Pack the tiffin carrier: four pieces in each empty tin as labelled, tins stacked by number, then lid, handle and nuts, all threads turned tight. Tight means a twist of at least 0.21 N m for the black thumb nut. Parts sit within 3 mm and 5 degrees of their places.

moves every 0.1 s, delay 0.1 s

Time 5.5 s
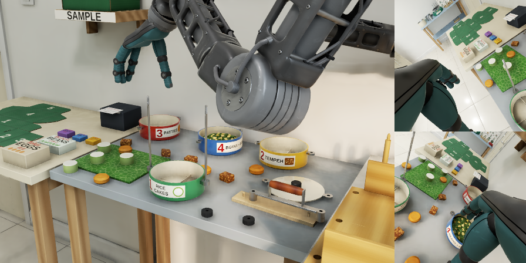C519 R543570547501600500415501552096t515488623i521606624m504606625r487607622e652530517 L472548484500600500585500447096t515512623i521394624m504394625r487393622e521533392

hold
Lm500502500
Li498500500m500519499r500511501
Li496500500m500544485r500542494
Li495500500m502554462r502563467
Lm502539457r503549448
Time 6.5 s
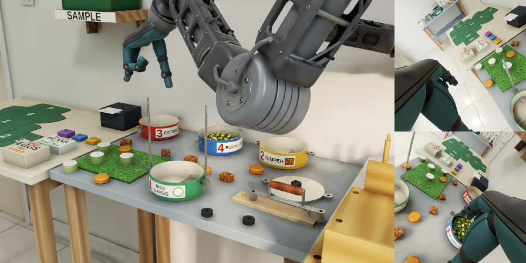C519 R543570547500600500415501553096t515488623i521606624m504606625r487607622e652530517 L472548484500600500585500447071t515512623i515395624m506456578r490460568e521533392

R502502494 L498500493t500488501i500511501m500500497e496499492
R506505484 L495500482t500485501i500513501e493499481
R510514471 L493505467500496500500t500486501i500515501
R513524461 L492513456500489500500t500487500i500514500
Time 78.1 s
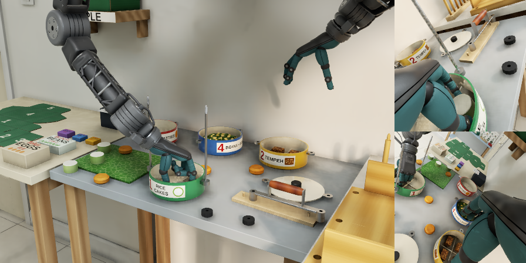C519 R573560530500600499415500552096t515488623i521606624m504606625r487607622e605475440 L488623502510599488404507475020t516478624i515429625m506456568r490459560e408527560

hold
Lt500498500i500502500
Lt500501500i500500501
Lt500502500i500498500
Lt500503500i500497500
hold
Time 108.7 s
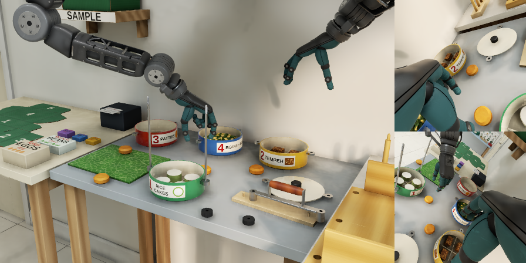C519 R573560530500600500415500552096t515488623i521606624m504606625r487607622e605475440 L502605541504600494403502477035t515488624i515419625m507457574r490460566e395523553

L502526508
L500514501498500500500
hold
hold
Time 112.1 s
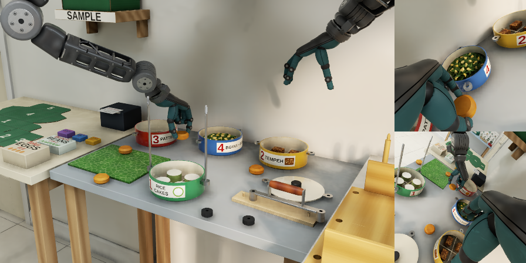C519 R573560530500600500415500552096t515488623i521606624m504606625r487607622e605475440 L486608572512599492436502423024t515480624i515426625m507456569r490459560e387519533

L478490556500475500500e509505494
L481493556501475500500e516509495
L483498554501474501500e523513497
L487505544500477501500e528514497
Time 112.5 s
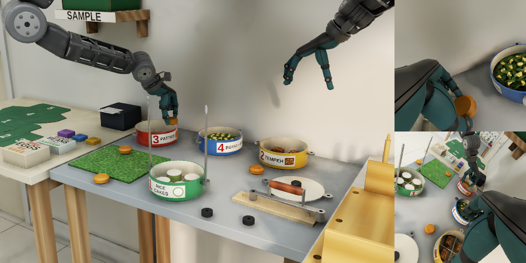C519 R573561530500600500415500552096t515488623i521606624m504606625r487607622e605475440 L477604595515599496467501406024t515480624i515426625m507456569r490459560e390520530

L492513529500482500500e528513495
L496514514501488500500e522509495
L499508504e512504497
hold
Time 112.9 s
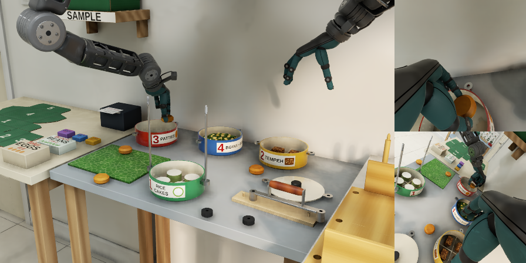C519 R573561530500600499415500552096t515488623i521606624m504606625r487607622e605475440 L473608609515599500493501400024t515480624i515426625m507456569r490459560e401525529

hold
hold
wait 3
L501500499
hold
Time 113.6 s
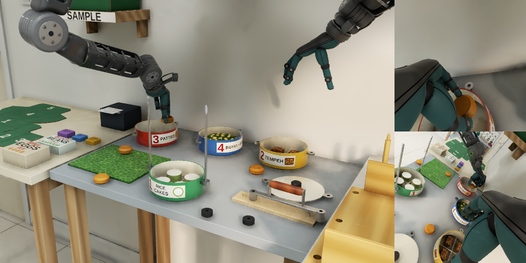C519 R573560530500600499415500552096t515488623i521606624m504606625r487607622e605475440 L473609609514599501494502400024t515480624i515426625m507456569r490459560e402525529

L500500500
hold
L500501501
L500509500
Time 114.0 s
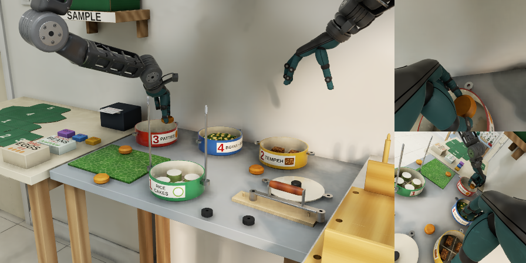C519 R573560530500600499415500552096t515488623i521606624m504606625r487607622e605475440 L473609609514599501494502400024t515480624i515426625m507456569r490459560e402525529

L500519500
L500527500
L500530499e510505509
L500525499e504504514
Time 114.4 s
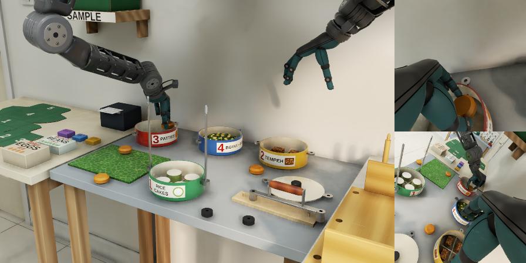C519 R573560530500600499415500552096t515488623i521606624m504606625r487607622e605475440 L473615609514599501494502400024t515480624i515426625m507456569r490459560e405527529

L499518501e502503511
L500509501
L501504499
hold
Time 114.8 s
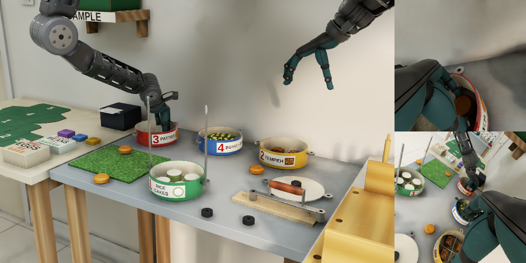C519 R573561530500600500415500552096t515488623i521606624m504606625r487607622e605475440 L473624609514599501494502400024t515480624i515426625m507456569r490459560e406528533

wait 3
Lt500498500i500502500
L500499500t500499500i500501500
Lt500502500i500498500
hold
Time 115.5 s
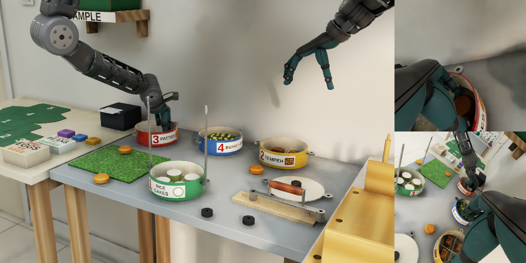C519 R573560530500600499415500552096t515488623i521606624m504606625r487607622e605475440 L473624609514599501494502400025t515481624i515425625m507456569r490459560e407528533

L499500500
Lt500501500
L500499500t500501500m500500501r500500501
L500498500
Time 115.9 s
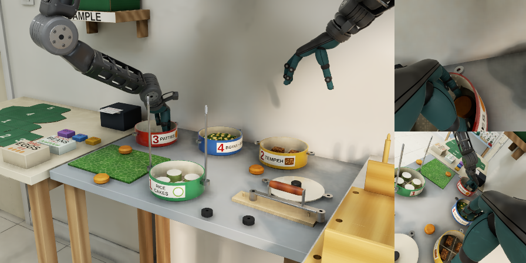C519 R573560530500600499415500552096t515488623i521606624m504606625r487607622e605475440 L473624609514599501494502400027t515482624i515424625m507456569r490459560e406528533

L500491500m500500502r500501502
L500482500t500501500m500500503r500501503
L498471497500501502500i500499500m500501503r500501504
L496461493500502503500m500500503
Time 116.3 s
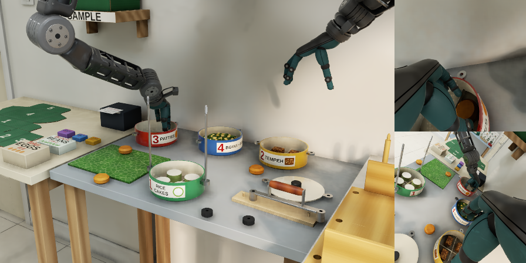C519 R573560530500600500415500552096t515488623i521606624m504606625r487607622e605475440 L473616609514599501494502400028t515483624i515424625m507456572r490460564e403527532

L488463484500504507500e474487491
L477476472501506512500e472484487
L468489464501508514500
L463497461501508514500
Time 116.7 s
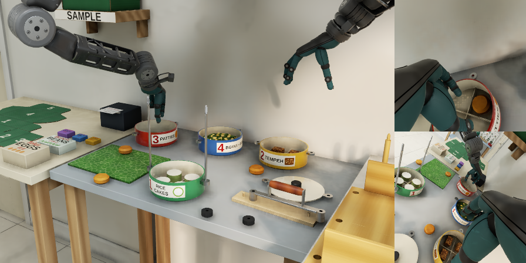C519 R573560530500600500415500552096t515488623i521606624m504606625r487607622e605475440 L466606601502600502487502401029t515483624i515423625m507456574r490460565e394522528

L461502463502507512500
L461506464502506511500
L461509466502506511500r500500501e481479483
L464511470503505510500e485482487
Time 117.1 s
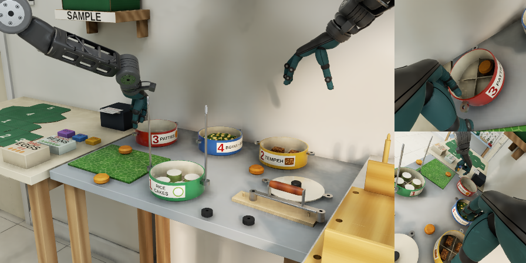C519 R573560530500600499415500552096t515488623i521606624m504606625r487607622e605475440 L449606585485599505477501403029t515483624i515423625m507456574r490460566e384513519

L470513476502504508500
L480514483501504506500
L489511491501503504500
L496506496
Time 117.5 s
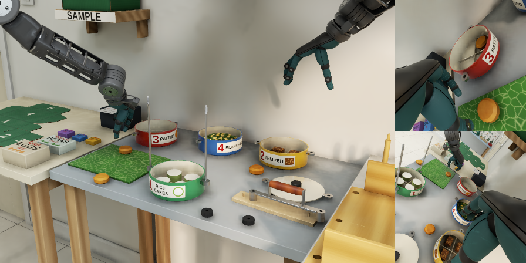C519 R573561530500600499415500552096t515488623i521606624m504606625r487607622e605475440 L437611577475596509471501404029t515483624i515423625m507456574r490460566e380508515

hold
hold
L500500501
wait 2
L500500501
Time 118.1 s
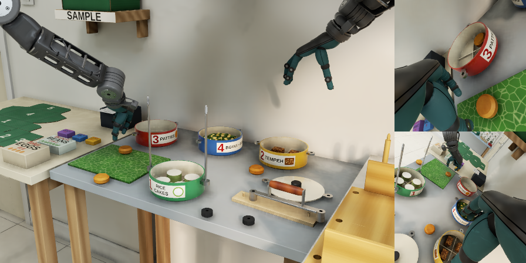C519 R573560530500600499415500552096t515488623i521606624m504606625r487607622e605475440 L437612576474596509470501404029t515483624i515423625m507456574r490460566e380508515

hold
L499500501
hold
L500500500
L502501500t500504500i500496500
L507506498
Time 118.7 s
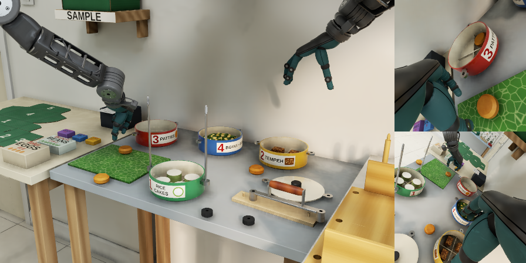C519 R573560530500600499415500552096t515488623i521606624m504606625r487607622e605475440 L437612576474596509470501404029t515483624i515423625m507456574r490460566e380508515

L511512497
L511518496
L507521498
L503521499
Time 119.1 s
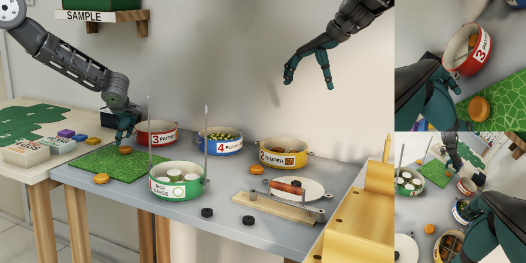C519 R573560530500600499415500552096t515488623i521606624m504606625r487607622e605475440 L440617575474596509470501405034t515487624i515419625m507456574r490460566e384511515

L502517500
L501510499
L500503500
hold
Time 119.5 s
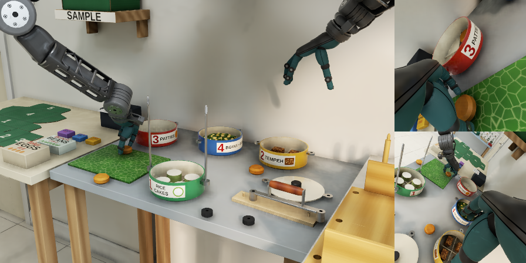C519 R573560530500600499415500552096t515488623i521606624m504606625r487607622e605475440 L441624575474596509470501405034t515487624i515419625m507456574r490460566e388515516

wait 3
L500500499
hold
L500500499
hold
hold
Lt501494500i500505500
hold
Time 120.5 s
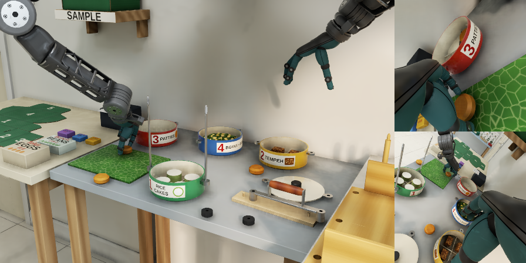C519 R573560530500600499415500552096t515488623i521606624m504606625r487607622e605475440 L441624575474596509470501404034t515487624i515419625m507456574r490460566e388514515

Lt500495500i500505500
Lt500496500i500504500
Li500504500
Lt500499500i500501500
L500498500t500497500i500503500m500501498r500500498
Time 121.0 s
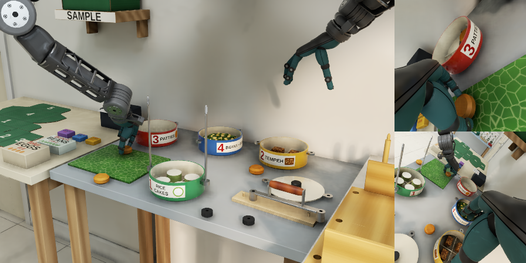C519 R573560530500600499415500552096t515488623i521606624m504606625r487607622e605475440 L441624575474596509470501404025t515481624i515425625m507456574r490460566e388514515

L500487502m500500497r500500497
L501475506500499500500t500495499i500504499m500500497r500500497
L504465519500496500500i500505499m500500497r500500497e489493503
L508462534500493500500r500499498e495501509
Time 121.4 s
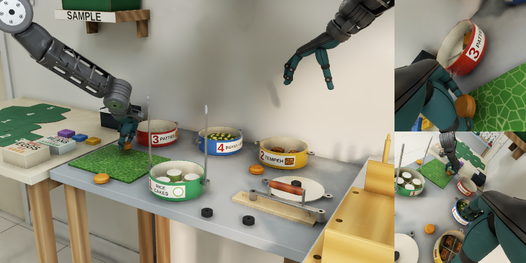C519 R573560530500600499415500552096t515488623i521606624m504606625r487607622e605475440 L441619576474596509471501404024t515481624i515426625m507456571r490460564e386512515

L513466548500488500500m500500498r500499498e510513514
L517476553500484500500e525523517
L520489553500487500500e532527523
L520500550500492500500e531526528
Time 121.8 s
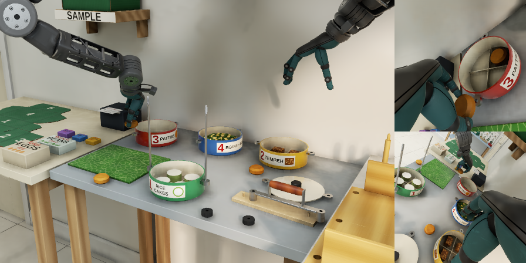C519 R573560530500600500415500552096t515488623i521606624m504606625r487607622e605475440 L446606593473596505487501401024t515480624i515426625m507456569r490459561e389517520

L515508538e525519525
L510512524e518512518
L505510510e509505509
Le503502504
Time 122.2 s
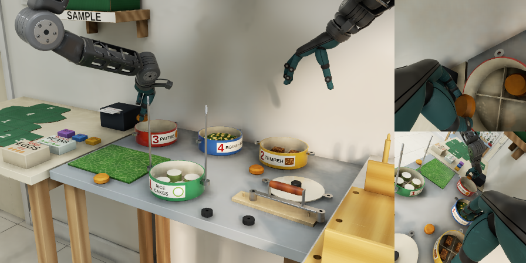C519 R573560530500600500415500552096t515488623i521606624m504606625r487607622e605475440 L453608609473596503494501400024t515480624i515426625m507456568r490459561e400525529

hold
hold
L501509500
L501519501
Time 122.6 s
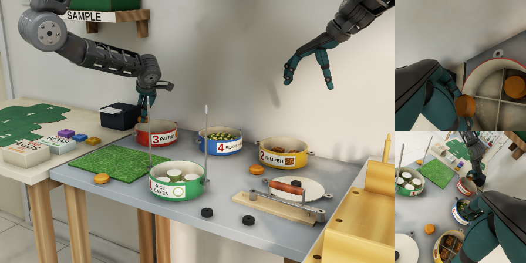C519 R573560530500600499415500552096t515488623i521606624m504606625r487607622e605475440 L453610610473596503494501400024t515480624i515426625m507456568r490459561e401525530

L501527500500499500500
L500529500
L500526500
L500518500
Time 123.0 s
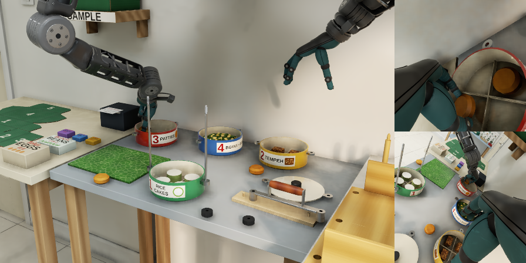C519 R573560530500600499415500552096t515488623i521606624m504606625r487607622e605475440 L453620610473596503494501400024t515480624i515426625m507456568r490459561e405527532

L500509500
hold
hold
hold
Lt500498500i501502500
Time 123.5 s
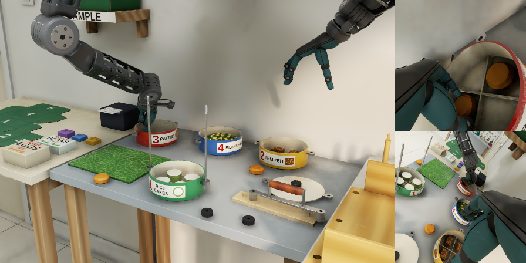C519 R573560530500600500415500552096t515488623i521606624m504606625r487607622e605475440 L453624610473596503494501400024t515480624i515426625m507456568r490459561e407528533

Lt500501500i500501500
Lt500502500i500498500
Lt500502500
hold
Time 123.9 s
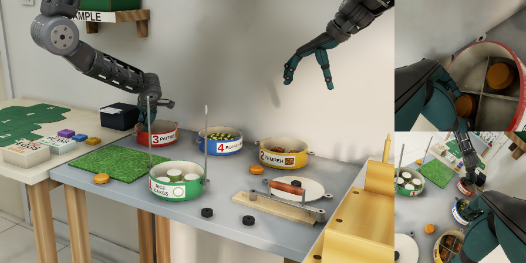C519 R573560530500600499415500552096t515488623i521606624m504606625r487607622e605475440 L453624610473596503494501400026t515482624i515425625m507456568r490459561e407528533

Lm500500501r500500501
L500499500t500501500i500499500m500500503r500501503
L500497500m500500504r500501504
L500490500m500500504
L500478499r500500502
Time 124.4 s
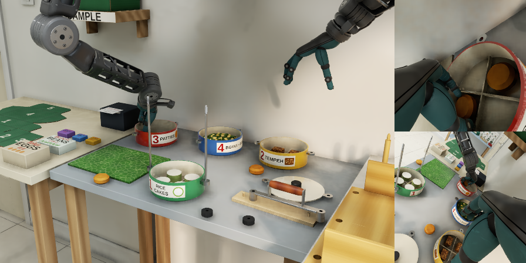C519 R573560530500600499415500552096t515488623i521606624m504606625r487607622e605475440 L453623610473596503494501400028t515483624i515424625m507456571r490460564e407528533

L499468496500505499500e477491494
L499463492500513497500m500500501e463484495
L498467482499521496500e452476497
L499478470498527494500e448470499
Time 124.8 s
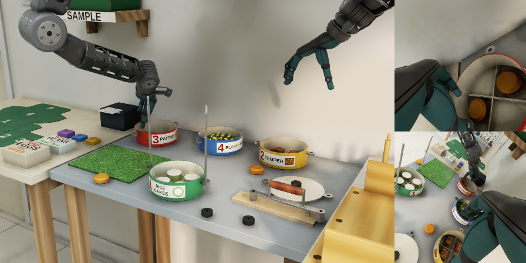C519 R573560530500600500415500552096t515488623i521606624m504606625r487607622e605475440 L453611609475597505486501401028t515483624i515423625m507456574r490460566e398524531

L498489459497531493500e448465503
L495496452497532493500e451462508
L492500449496532494500
L490503446495532494500
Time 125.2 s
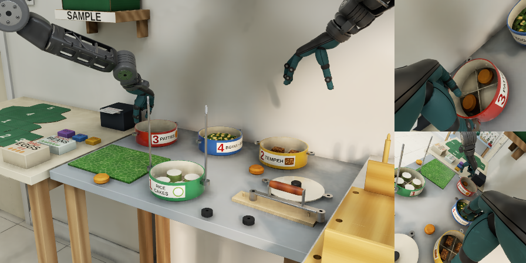C519 R573560530500600499415500552096t515488623i521606624m504606625r487607622e605475440 L452605594487599510447501415028t515483624i515423625m507456574r490460566e377510532

L488504444494531494500
L485505443494531495500
L483506443494531496500
L482507443493531497500
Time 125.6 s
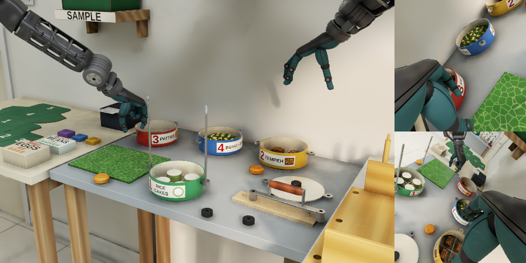C519 R573560530500600499415500552096t515488623i521606624m504606625r487607622e605475440 L447606567499600505413502452028t515483624i515423625m507456574r490460566e362494539

L481508443492531498500
L480508445493531498500
L480510448493530499500
L481511453493529500500
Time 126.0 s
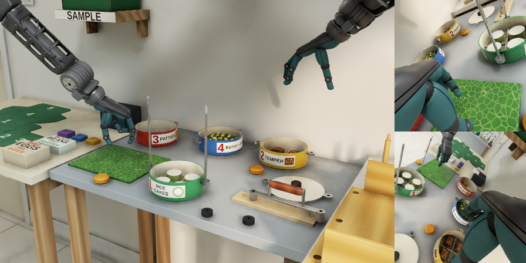C519 R573560530500600500415500552096t515488623i521606624m504606625r487607622e605475440 L440609546503600496401502488028t515483624i515423625m507456574r490460566e360490549

L484511465494525501500
L488511479495519501500
L493509490496513501500
hold
